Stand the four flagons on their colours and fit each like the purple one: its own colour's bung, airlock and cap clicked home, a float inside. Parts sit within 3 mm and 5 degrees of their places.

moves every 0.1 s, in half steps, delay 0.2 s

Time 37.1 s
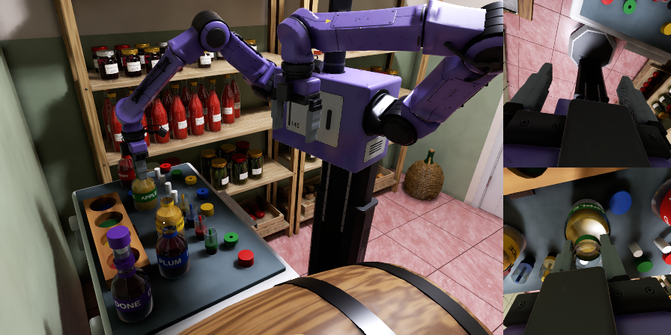C528 R408634487501600500448500585037e470525500 L523575430500600500434500575094e599518394

R460416426
R444438399
R432466383
R425486376
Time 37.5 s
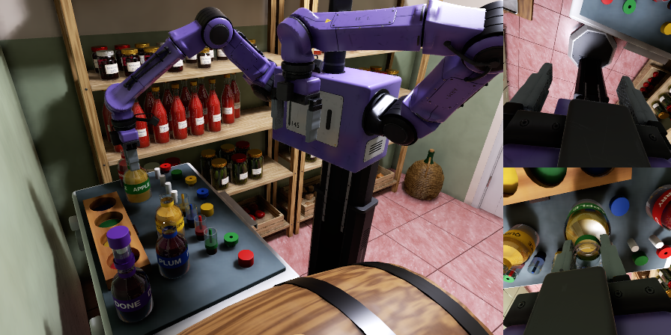C528 R402621478501600500447500585037e471525499 L523574430500600500434500575094e599518394

R433500390
R448512412
R468518446
R486512473
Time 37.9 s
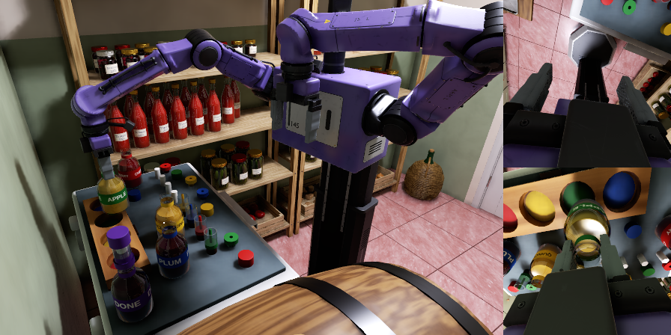C528 R390622458501600501447500585037e462541495 L523575429500600500434500575094e599518394

hold
hold
hold
R502494500
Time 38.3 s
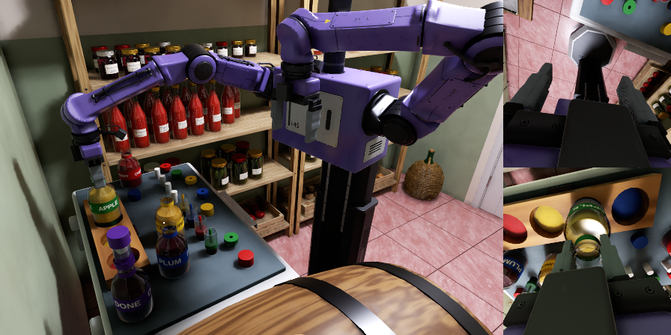C528 R388623456500600500447500585037e460546494 L523575430500600500434500575094e599518394

R502500500
R502510502
R504526503
R504540503
R504540501
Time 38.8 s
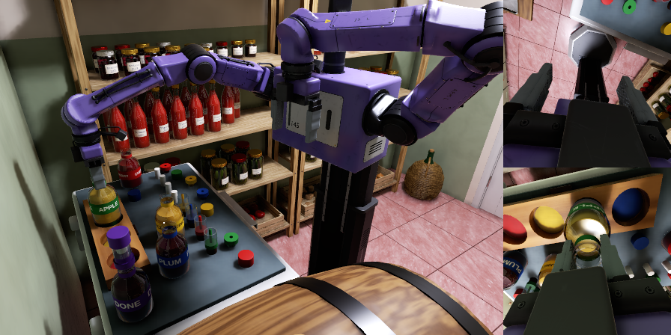C528 R388626456500600500448500585037e460547494 L523575429500600500434500575094e599518394

R502532500
R502518500
hold
hold
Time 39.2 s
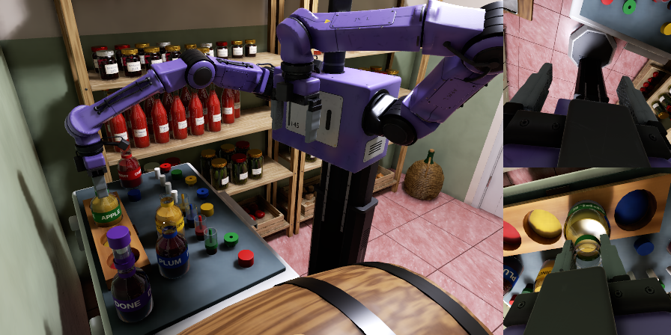C528 R388633456500600500448500585037e459550493 L523575429500600500434500575094e599518394

hold
hold
hold
R502500500500502500523
hold
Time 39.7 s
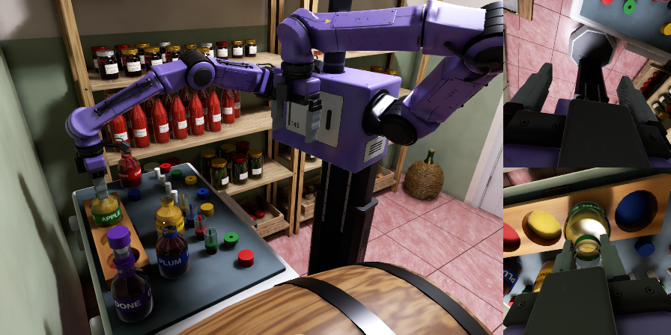C528 R388633456500600500447500585037e459550493 L523575429500600500434500575094e599518394

hold
hold
R500490500
R500468500
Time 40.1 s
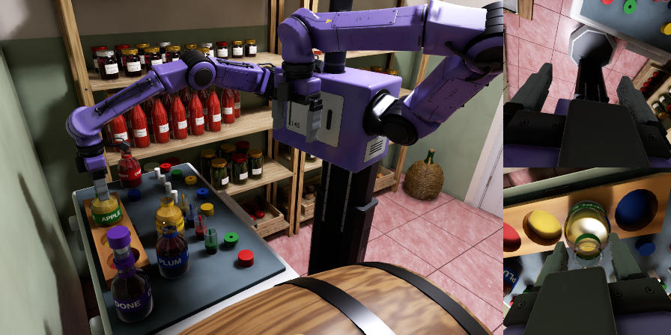C528 R389633456500600500448500586060e459551493 L523575430500600500434500575094e599518394

R504436501
R514406498500498500500e524448502
R540408492
R575436486500496500500
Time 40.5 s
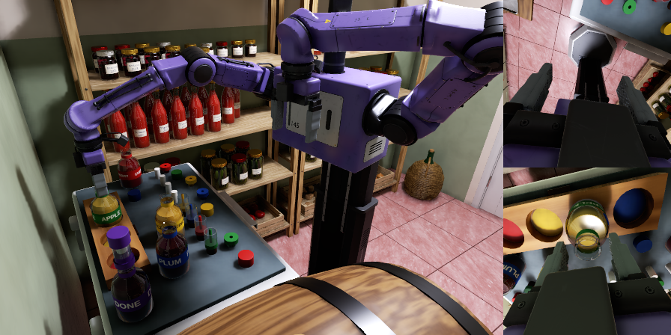C528 R389624456500600500448500586060e460546494 L523575430500600500434500575094e599518394

R607474481500494500500
R625498478
R631510479502494500500
R631514479502494498500e575438498
